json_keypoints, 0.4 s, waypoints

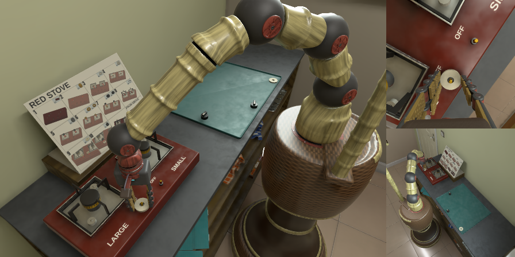R 550 443 96, 0 0 -100, -95 -32 0, 44. Base. Camera 245 816 816, 24 -70 -67, -95 -31 -2
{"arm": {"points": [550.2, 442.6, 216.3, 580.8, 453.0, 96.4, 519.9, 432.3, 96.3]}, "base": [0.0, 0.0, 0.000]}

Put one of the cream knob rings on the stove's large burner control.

{"arm": {"points": [550.0, 443.2, 211.2, 586.5, 455.6, 91.3, 514.1, 431.0, 91.1]}, "base": [0.0, -0.1, 0.000]}
